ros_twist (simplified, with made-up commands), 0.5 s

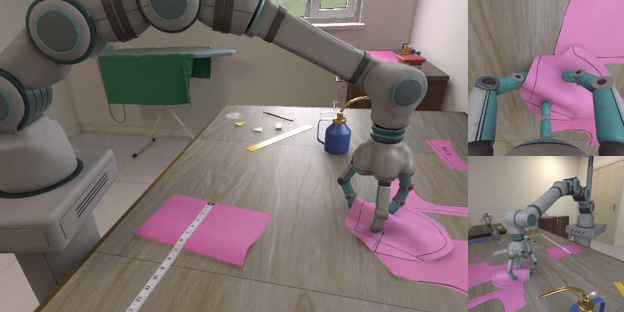R 34 -723 778, 0 0 -100, -69 -73 0, 72, tips 0 -44 179, 40 22 179, -42 23 179. Camera -535 -455 1220, 89 6 -45, 4 -100 -5

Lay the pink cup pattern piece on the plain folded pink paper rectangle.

twist: {linear: {x: -0.012, y: -0.012, z: 0.009}, angular: {x: -0.11, y: 0.12, z: 0.00}}
gripper: {position: 0.066}
thumb: {thumb_x: 0.000, thumb_y: 0.002, thumb_z: 0.000}
index: {index_x: -0.004, index_y: -0.001, index_z: 0.000}
middle: {middle_x: 0.002, middle_y: -0.002, middle_z: 0.000}
